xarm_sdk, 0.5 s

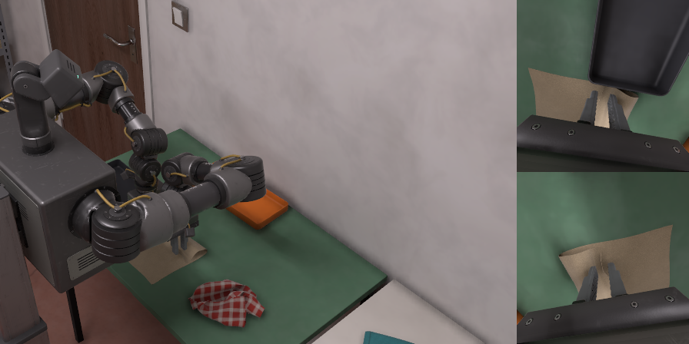R 398 -37 816, 0 0 -100, -100 5 0, 20. L 407 124 816, 0 0 -100, 100 -5 0, 20. Base. Camera -439 -1146 2182, 57 55 -61, 72 -69 5
right.set_servo_cartesian([398.0, -37.0, 816.0, -179.8, 0.0, -92.9])
right.set_gripper_position(152)
left.set_servo_cartesian([407.2, 124.1, 816.3, 179.8, 0.0, 87.0])
left.set_gripper_position(153)
base.move(0.0, 0.0, 0.0)

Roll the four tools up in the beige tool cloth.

right.set_servo_cartesian([316.3, -34.6, 840.9, -179.8, 0.0, -92.9])
right.set_gripper_position(261)
left.set_servo_cartesian([325.5, 118.0, 841.3, 179.9, 0.0, 86.9])
left.set_gripper_position(261)
base.move(0.1, 0.0, 0.0)
